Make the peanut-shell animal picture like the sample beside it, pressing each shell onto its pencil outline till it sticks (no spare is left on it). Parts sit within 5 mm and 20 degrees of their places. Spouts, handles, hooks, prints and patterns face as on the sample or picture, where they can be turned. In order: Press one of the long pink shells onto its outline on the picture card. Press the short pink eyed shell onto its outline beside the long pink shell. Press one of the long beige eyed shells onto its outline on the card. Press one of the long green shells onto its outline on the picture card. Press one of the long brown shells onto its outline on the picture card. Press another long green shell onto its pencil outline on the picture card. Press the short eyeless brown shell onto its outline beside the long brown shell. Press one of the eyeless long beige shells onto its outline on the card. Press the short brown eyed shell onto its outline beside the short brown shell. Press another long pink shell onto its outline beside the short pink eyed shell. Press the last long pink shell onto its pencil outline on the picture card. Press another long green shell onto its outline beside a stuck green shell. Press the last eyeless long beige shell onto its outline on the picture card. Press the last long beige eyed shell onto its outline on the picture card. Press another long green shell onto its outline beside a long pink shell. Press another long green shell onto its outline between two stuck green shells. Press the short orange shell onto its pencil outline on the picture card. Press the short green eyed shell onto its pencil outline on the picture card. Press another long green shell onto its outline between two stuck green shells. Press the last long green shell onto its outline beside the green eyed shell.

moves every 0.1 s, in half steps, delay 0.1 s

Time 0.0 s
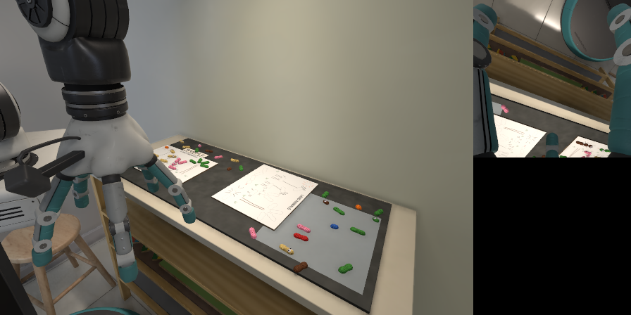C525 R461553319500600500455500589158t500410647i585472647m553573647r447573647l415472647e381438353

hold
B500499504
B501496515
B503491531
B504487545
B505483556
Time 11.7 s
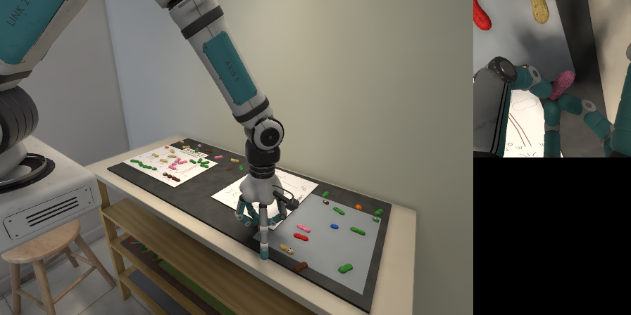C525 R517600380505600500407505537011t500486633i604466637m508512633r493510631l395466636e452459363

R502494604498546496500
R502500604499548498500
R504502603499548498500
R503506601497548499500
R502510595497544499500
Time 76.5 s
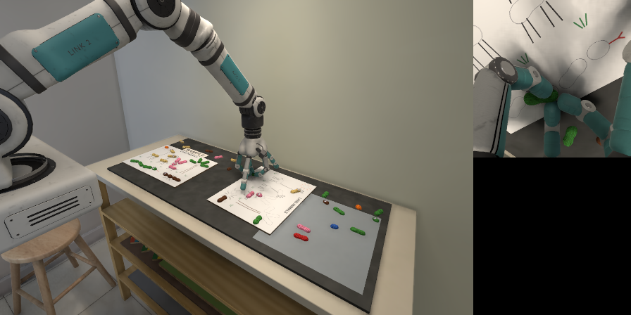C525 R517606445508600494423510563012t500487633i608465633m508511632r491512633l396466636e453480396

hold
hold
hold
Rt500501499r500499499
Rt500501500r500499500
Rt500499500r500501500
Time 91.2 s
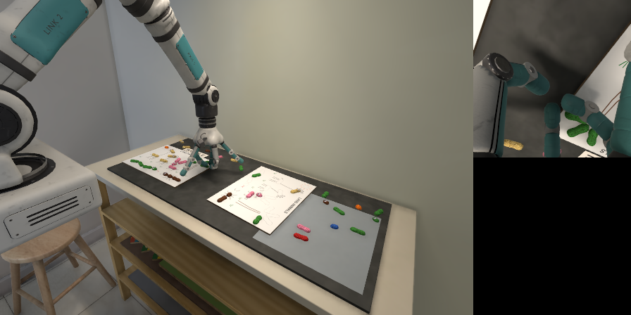C525 R473599452504599490453511587021t500482633i612464630m510515633r489515633l389464631e432464398

R436500603505514504500
R438498603504512503500
R437498601504512503500
R437498601504512503500
R435498602504514503500
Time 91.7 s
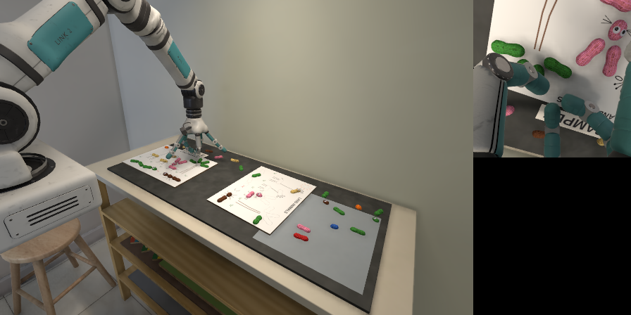C525 R456599481501600492464507593021t500482633i612464630m510515633r489515633l389464631e425474411

R437500601505514502500
R438506600505512502500
R443510592504512503500
R457518567504508503500
R474520539504504503500
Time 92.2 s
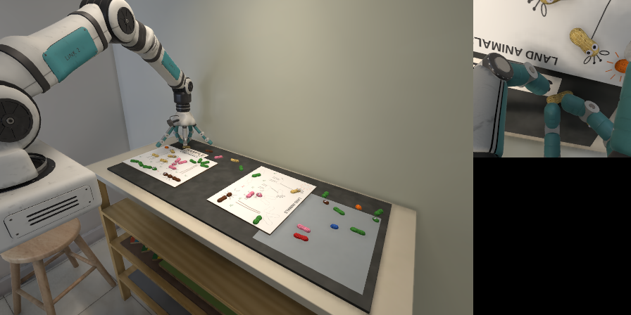C525 R440602506499600495474505596021t500482633i612464630m510515633r489515633l389464631e418490423

R489512517503502501500
hold
hold
hold
hold
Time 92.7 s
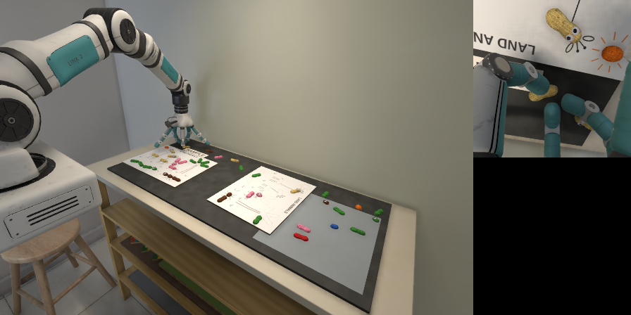C525 R439604509499600496475504597021t500482633i612464630m510515633r489515633l389464631e418492424

hold
R503496496
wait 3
R500504500
R500510504
R501512506
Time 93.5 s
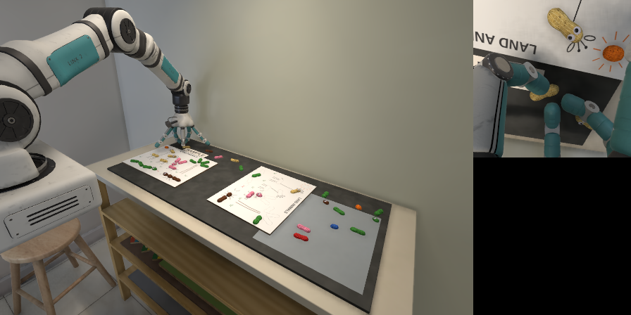C525 R439605509499600496475504597021t500482633i612464630m510515633r489515633l389464631e418494425

R502510508
R500512504
R500510500
R501508497
R501506497
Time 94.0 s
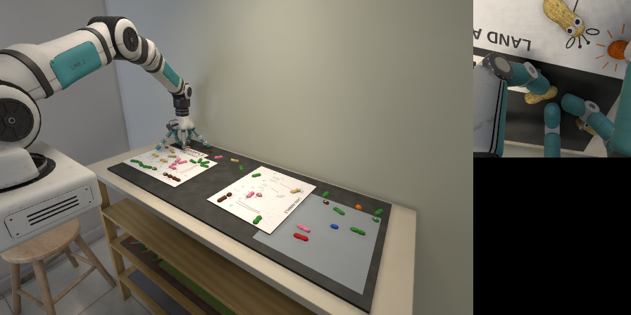C525 R439608511499600496475504597021t500482633i612464630m510515633r489515633l389464631e418497426

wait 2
Rt500502500i501500499m499498500r501499500l498499498
Rt500505500m497496500r503496500
Rt500505500m497496500
Rt500501499m500499499r500499499
Rt500502499i500500499m499498499r501499499l500499500
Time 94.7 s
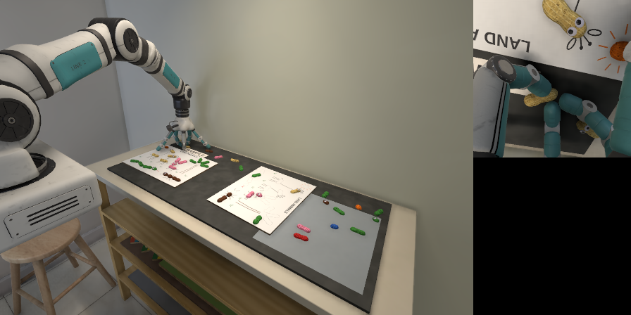C525 R439609511499600496475504597013t500486633i611464631m508512633r492512633l389464631e418497426

Ri499500501r501499499l502500501
Rt500502499i498500501l502501502
Ri499500501l502501502
Ri498501501r501498499l504502504
Ri496501503l502501502
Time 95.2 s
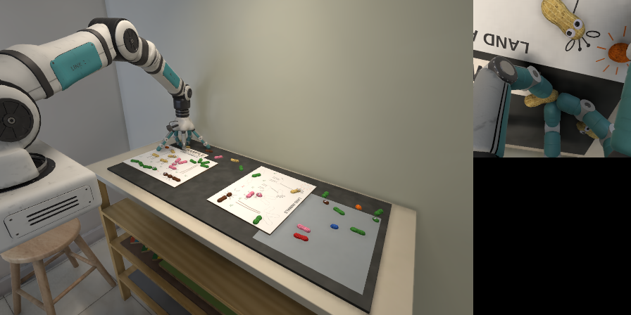C525 R439609511498600496475504597012t500486632i610464632m508510632r492512632l390464632e418498426

Ri497501503
Ri495502504
hold
R501496497i497501502
R501488497i496501503
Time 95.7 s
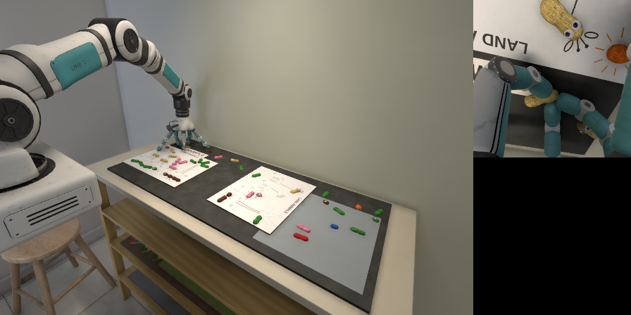C525 R439609511498600495475504597012t500486632i608465633m508510632r492512632l391465633e418498426

R506474494502498499500
R517460486502494499500
R539456467500490500500
R567464447500484500500
R586478432499478498500
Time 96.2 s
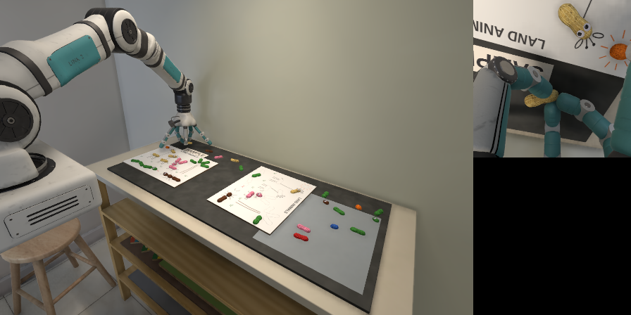C525 R445601507499600496470504595012t500486632i604466636m508510632r492512632l392465634e422488422

R595490428497476499500
R597496424497474499500
R597498424499474498500
R596498425499476498500
R597498427499476498500
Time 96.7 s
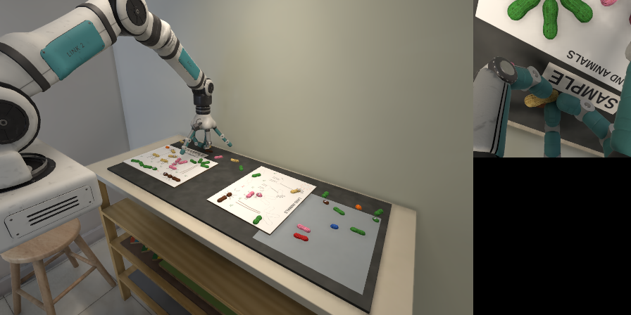C525 R471599487501600495448505585012t500486632i604466636m508510632r492512632l392465634e433481412

R597498424498474496500
R597498424498474496500
R596498425499476498500
R596498425499476498500
R596498425498476496500
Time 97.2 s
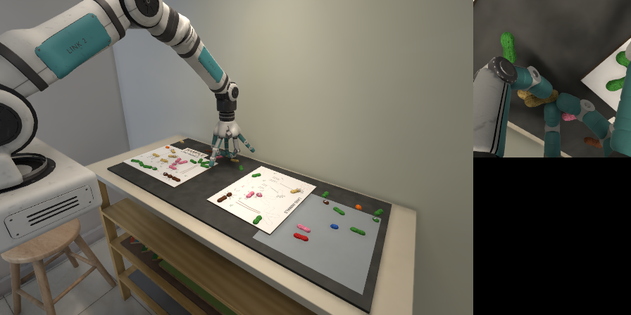C525 R497599467503600495430506571012t500486632i604466636m508510632r492512632l392465634e445478403

R596498425498476496500
R597498427499474498500
R598500426501474497500
R596502425501476497500
R590508428498476496500
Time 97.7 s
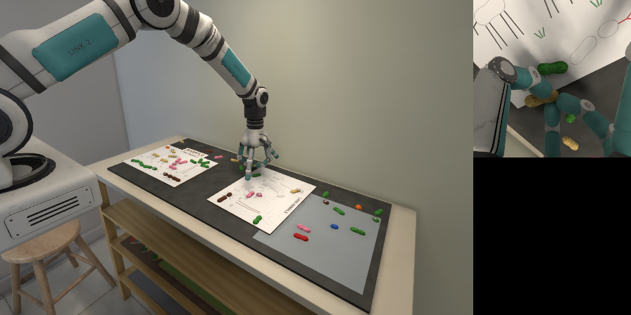C525 R524600447507600496415508552012t500486632i604466636m508510632r492512632l392465634e456481393

R578514439498480496500
R554520457501486497500
R530516475501492497500
hold
hold
